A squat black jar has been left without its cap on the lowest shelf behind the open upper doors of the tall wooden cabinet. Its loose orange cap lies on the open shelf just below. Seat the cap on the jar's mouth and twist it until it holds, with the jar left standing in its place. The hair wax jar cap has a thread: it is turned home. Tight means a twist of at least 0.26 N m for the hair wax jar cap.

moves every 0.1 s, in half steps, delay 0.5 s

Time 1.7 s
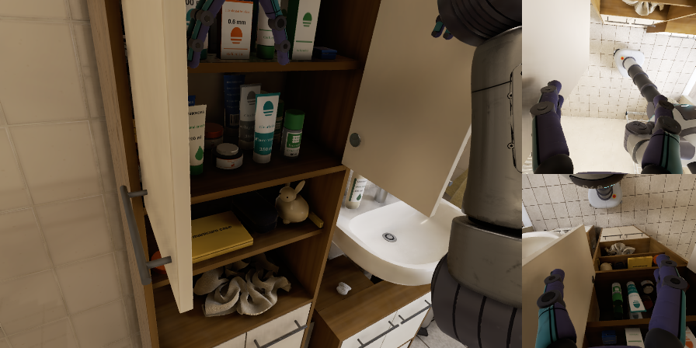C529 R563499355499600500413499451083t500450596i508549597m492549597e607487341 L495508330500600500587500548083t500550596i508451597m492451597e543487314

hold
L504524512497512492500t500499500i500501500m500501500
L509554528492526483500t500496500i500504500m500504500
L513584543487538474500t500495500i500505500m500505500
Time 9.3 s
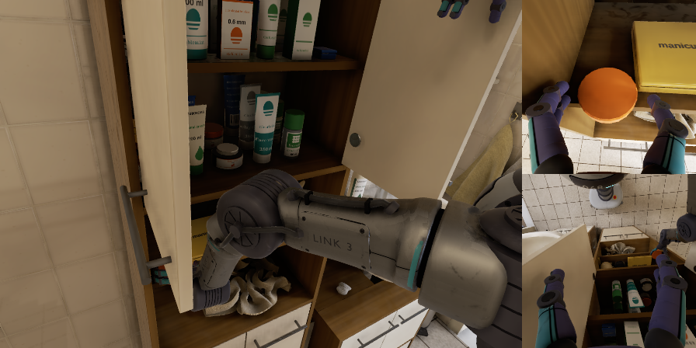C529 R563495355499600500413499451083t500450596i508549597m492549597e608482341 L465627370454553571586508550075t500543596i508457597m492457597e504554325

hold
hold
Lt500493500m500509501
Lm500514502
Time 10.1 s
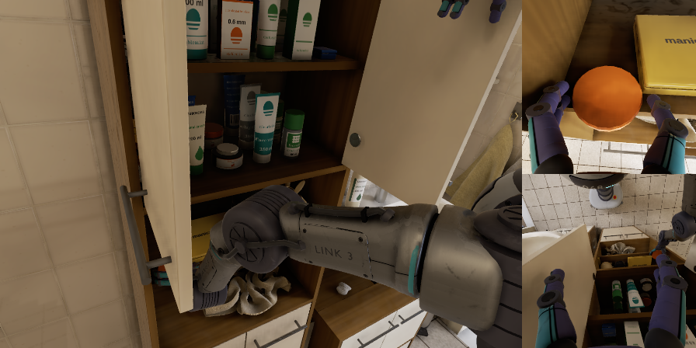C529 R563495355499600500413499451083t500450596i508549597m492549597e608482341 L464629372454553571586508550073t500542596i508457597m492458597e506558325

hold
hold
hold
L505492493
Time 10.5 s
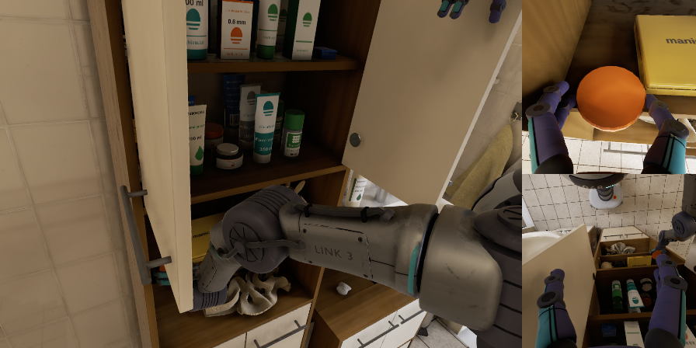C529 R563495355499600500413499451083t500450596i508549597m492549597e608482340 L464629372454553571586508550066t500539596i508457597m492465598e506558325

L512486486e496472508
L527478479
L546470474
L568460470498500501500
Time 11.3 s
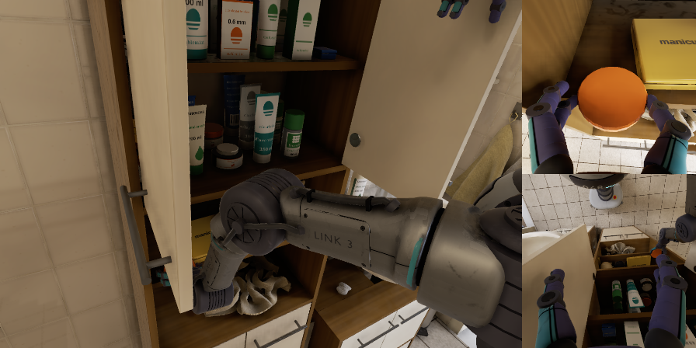C529 R563495355499600500413499451083t500450596i508549597m492549597e608483341 L470625368454553571586508550067t500540595i508457597m492467598e504549327

hold
hold
hold
R502494499e500494500 L502496499
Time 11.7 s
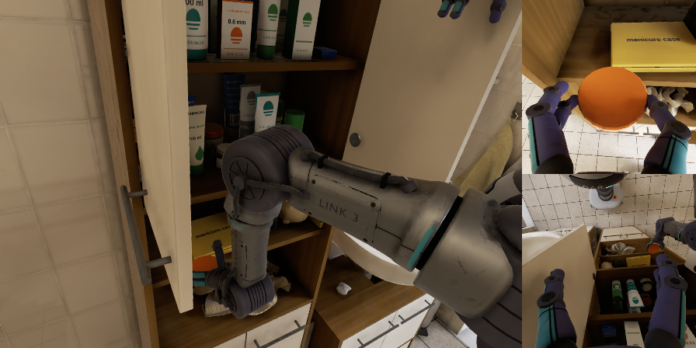C529 R563495355499600500413499451083t500450596i508549597m492549597e608483341 L485616361454554571587510549067t500540595i508457597m492467598e505538329

R502484499e500482500 L502482499e504484505
R500468500e500468500 L500466500e504468505
R500454500e496460501 L500454500e501454502
R500444500e500456503 L500446500e499446498
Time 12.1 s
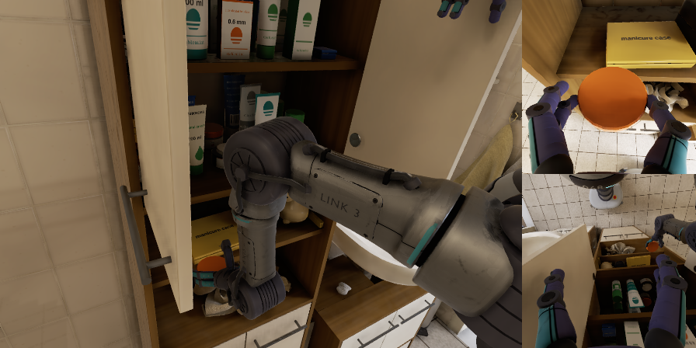C529 R563495355499600500413499451083t500450596i508549597m492549597e608483341 L486616361454554571587510549067t500540595i508457597m492467598e505537329

R500448500e502454503 L500450500e499450498
R500452500e501454502 L502452499e500454500
R500452500e502456499 L502454499e500454500
R500454500e502456499 L500456500e500456500
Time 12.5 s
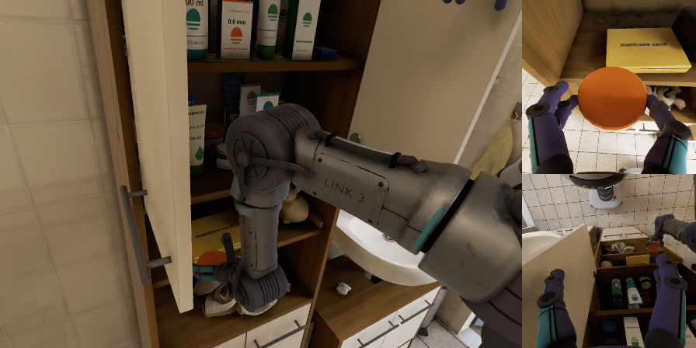C529 R563489355499600500413499451083t500450596i508549597m492549597e607477341 L486609361454554571587510549067t500540595i508457597m492467598e505531330

R499462498e499456496 L500464500e500466500
R499478498e502468496 L500480500e501480502
Re503486498
hold
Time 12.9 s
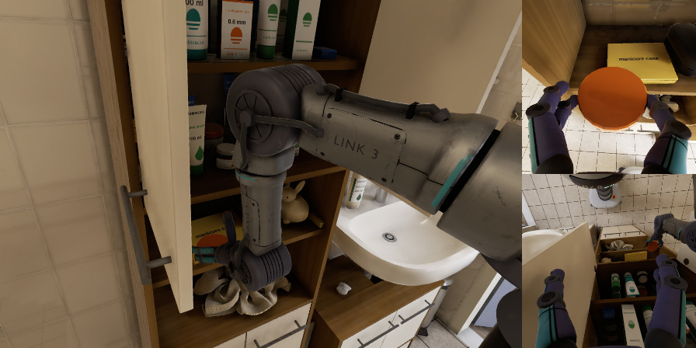C529 R563478355498600500413499451083t500450596i508549597m492549597e607467341 L487599361454554571587510549067t500540595i508457597m492467598e505520330

hold
hold
L502494499
L508476497
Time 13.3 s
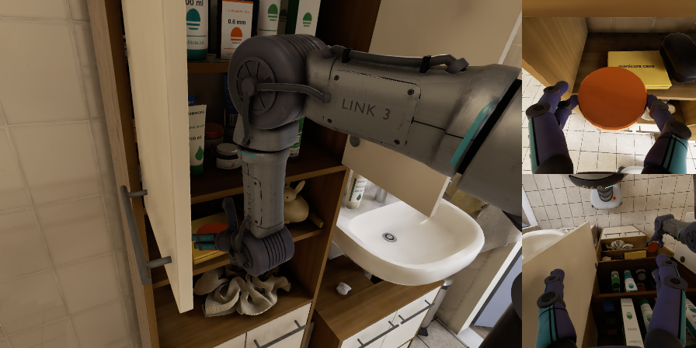C529 R563473355499600500413499451083t500450596i508549597m492549597e608460340 L486594361454554571587510549067t500540595i508457597m492467598e506515330

L515456496502502499500
L525432496503504498500
L531416501503506498500
L535412518
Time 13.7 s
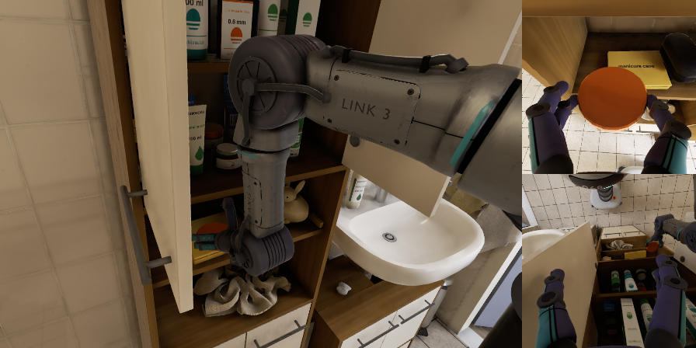C529 R563473355499600500413499451083t500450596i508549597m492549597e608460340 L487594361454554571587510549067t500540595i508457597m492467598e506515330

L534420540502504499500
L531434562500504500500
L527450576498504501500
L520464571e547474524
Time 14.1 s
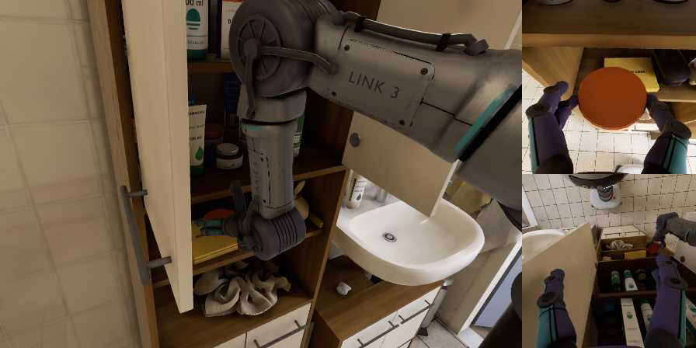C529 R563473355499600500413499451083t500450596i508549597m492549597e608460340 L491580360457553573588508547067t500540595i508457597m492467598e506502328

L515474554501502502500
L508486529
hold
L500500500
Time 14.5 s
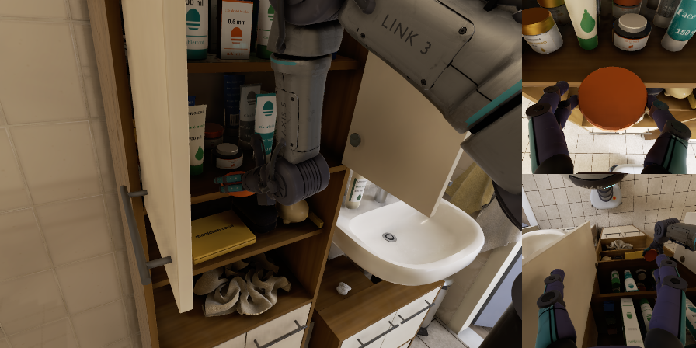C529 R563473355499600500413499451083t500450596i508549597m492549597e608460340 L498566372459553574589508545067t500540595i508457597m492467598e514489330

hold
L500498503
L493500513
L484502531
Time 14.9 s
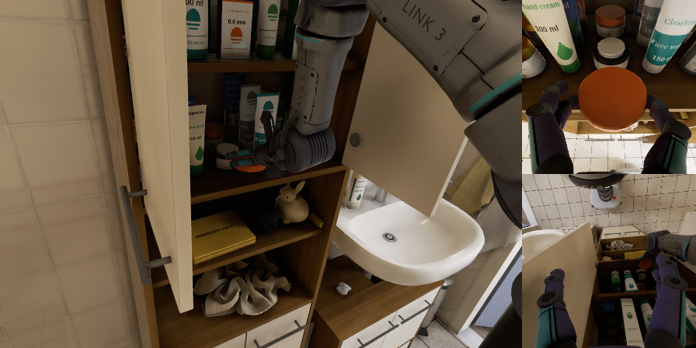C529 R563473355499600500413499451083t500450596i508549597m492549597e608460340 L500563379459553574589508544067t500540595i508457597m492467598e519487332

L474502548
L467502559
L464504564
L465506563
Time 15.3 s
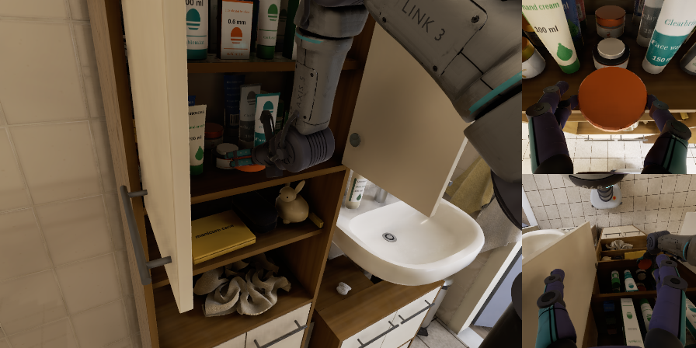C529 R563473355499600500413499451083t500450596i508549597m492549597e608460340 L499563381459553574589508544067t500540595i508457597m492467598e519487333

L472506552
L480506539
L487506523
L495506509
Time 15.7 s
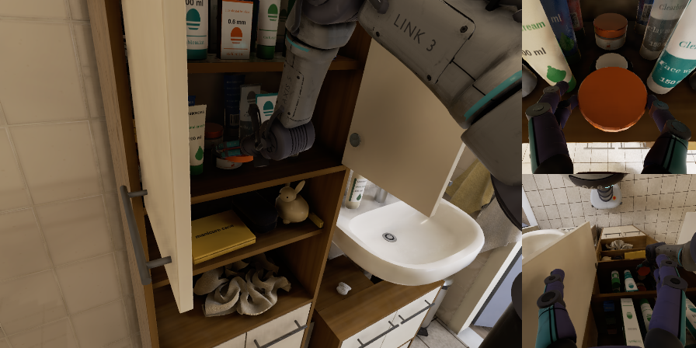C529 R563473355499600500413499451083t500450596i508549597m492549597e608460340 L492564393459553574590508544067t500540595i508457597m492467598e519492335

L498506501
L500508500
L500508500
L500506500
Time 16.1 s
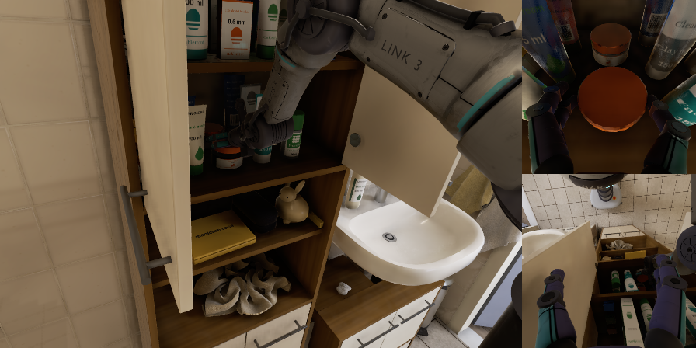C529 R563473355499600500413499451083t500450596i508549597m492549597e608460340 L488565401459553574590508544067t500540595i508457597m492467598e518499338

hold
hold
Lt500494501m500510500
Lt500498500m500504500
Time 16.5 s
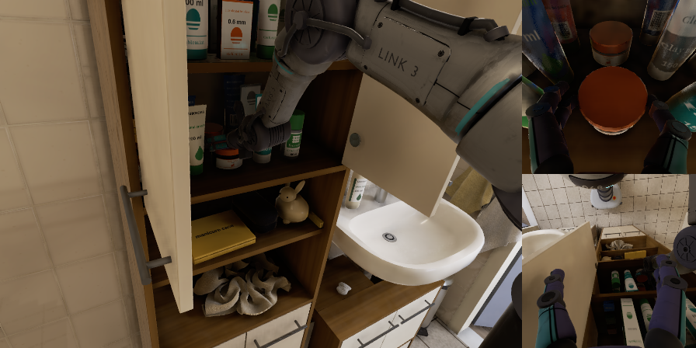C529 R563473355499600500413499451083t500450596i508549597m492549597e608460340 L487567402459553574589508544067t500540595i508457597m492467598e518500338

Lt500501500m500499500
Li500499500
Lt500501500i500498500m500499500
Lt500501500i500498500m500499500
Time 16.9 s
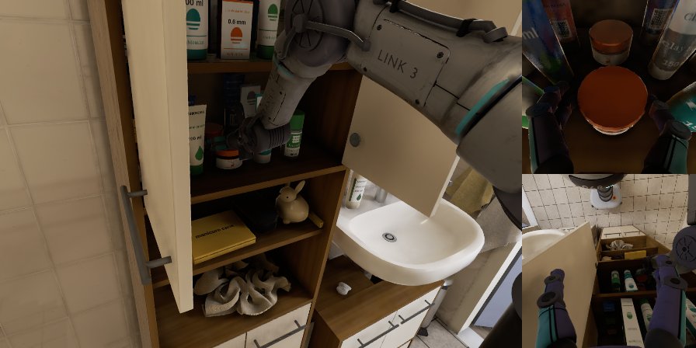C529 R563473355499600500413499451083t500450596i508549597m492549597e608460340 L487567402459553574589508544067t500540595i508457597m492467598e518501338

Lt500503500i500497500m500497500
Lt500502500i500498500
Lt500502500i500499500m500495500
Lt500501501i500502500m500495499
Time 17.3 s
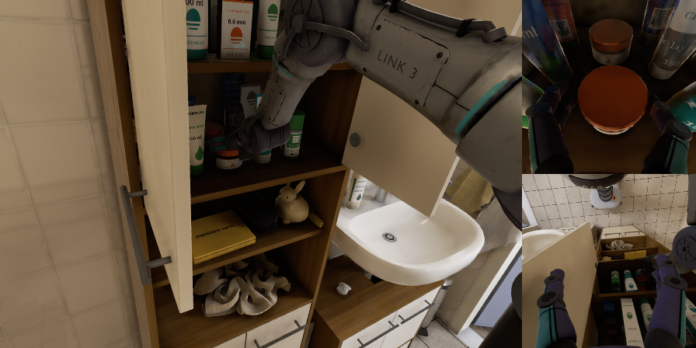C529 R563473355499600500413499451083t500450596i508549597m492549597e608460340 L487567402459553574589508544070t500542595i508456597m492466598e518501338

Lt500500501i500503500m500495499
L500492503502496503500m500496499
L499482508507492509500
L497480515514486517500
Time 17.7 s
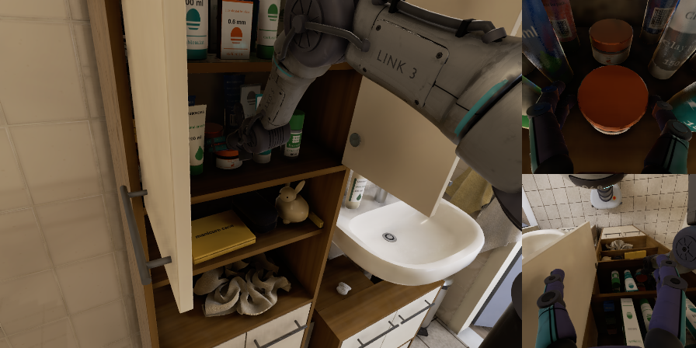C529 R563473355499600500413499451083t500450596i508549597m492549597e608460340 L487567402459553574589508544075t500545595i508454597m492463598e518501338

L498484520519482524500
L498490514514488517500
hold
Lm500499500
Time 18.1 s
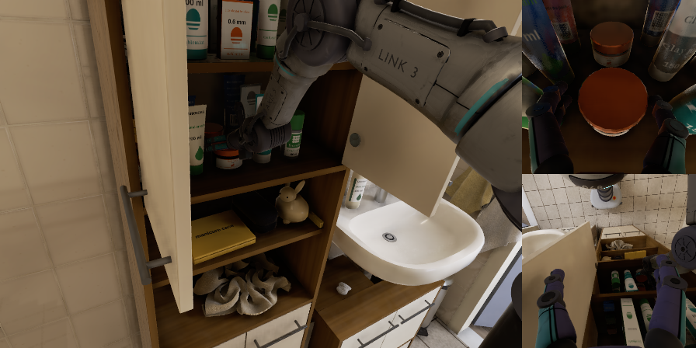C529 R563473355499600500413499451083t500450596i508549597m492549597e608460340 L487566403455550574588510547076t500545596i508457597m492458597e520500340

hold
L500498500502498499500t500498500i500502500m500501500
L500498500503492498500t500494500i500505500m500505500
L498498501502488496500t500491500i500508500m500508500
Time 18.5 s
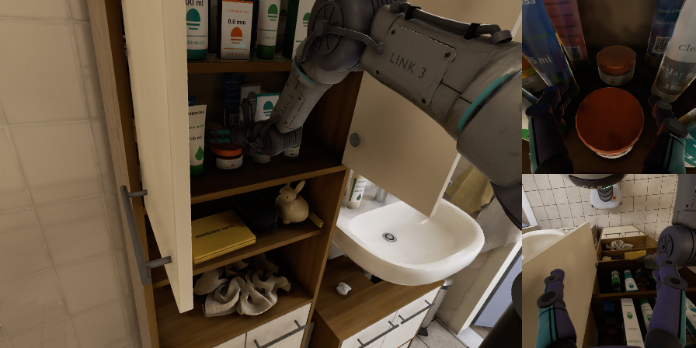C529 R563473355499600500413499451083t500450596i508549597m492549597e608460340 L486563405444537574582515555076t500545596i508457597m492457597e525503343

L498500501500484497500t500489500i500510500m500511500e523504510
L500500500502482499500t500491500i500512500m500511500
L502500499500482500500t500493500i500511500m500511500
L502500499500480500500t500495500i500505500m500504500
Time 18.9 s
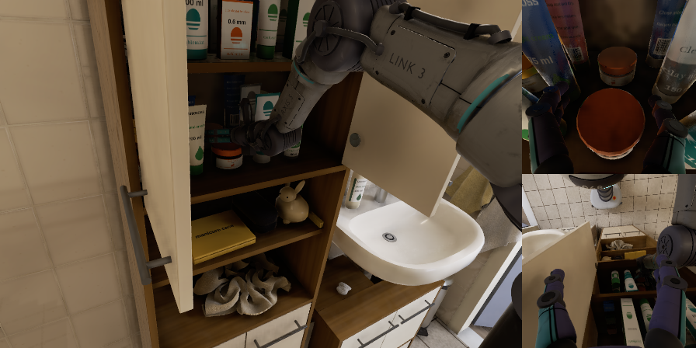C529 R563473355499600500413499451083t500450596i508549597m492549597e608460340 L486563405443537573581513557073t500543596i508459597m492458597e526503343

L502500499500480500500t500495500i500504500m500504500
L500500500500480500500t500502500i500504499m500504499e505510503
L500500500500480500500t500486498i500516497m500516497
L499500498500482500500t500502500i500501500m500501500e498510501
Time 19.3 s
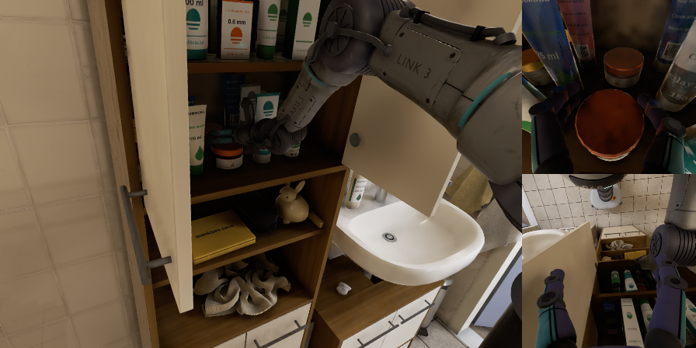C529 R563473355499600500413499451083t500450596i508549597m492549597e608460340 L486563405435538566574512567050t500532596i508471597m492470597e530504345

L500500500500484500500t500499500
L499500498500486500500t500501500i500495501m500495501e494510499
Lt500499500i500496500m500497500
Lt500499500i500498500
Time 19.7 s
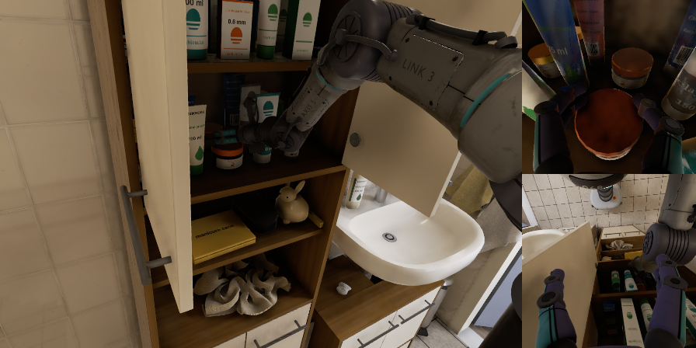C529 R563473355499600500413499451083t500450596i508549597m492549597e608460340 L486563405426538555563512577040t500528596i508477596m492476596e532507346

hold
hold
L502508499
L502518499500502500500
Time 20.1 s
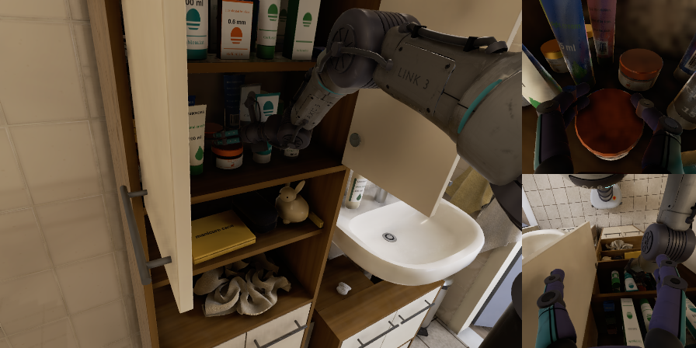C529 R563473355499600500413499451083t500450596i508549597m492549597e608460340 L486564405421538548556512582038t500526596i508476597m492476597e532508346

L500516500501512502500
L500514500500524500500
L500514500499538498500t500501500
R497500502 L499514498498550497500t500502500m500501501
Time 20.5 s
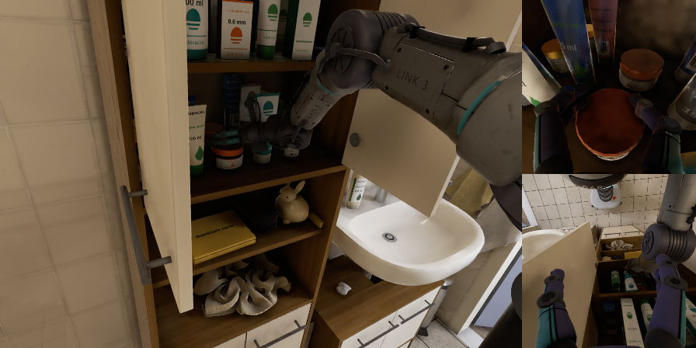C529 R563473355499600500413499451083t500450596i508549597m492549597e608460340 L486564405421538548556512582039t500526596i508475597m492475597e532509347

L499514498496556495500
L500514500495558497500m500502501
L500514500496558498500t500503500
L500514500498558497500
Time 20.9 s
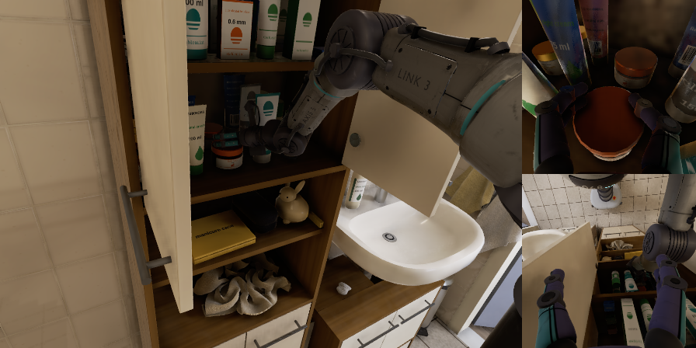C529 R563473355499600500413499451083t500450596i508549597m492549597e608460340 L486565405429535561568512572039t500525596i508475597m492474596e530508346

L500514500498558497500t500504501
L500514500499554498500m500503501
L499514498497544500500
L499514498496534498500t500504501m500504501
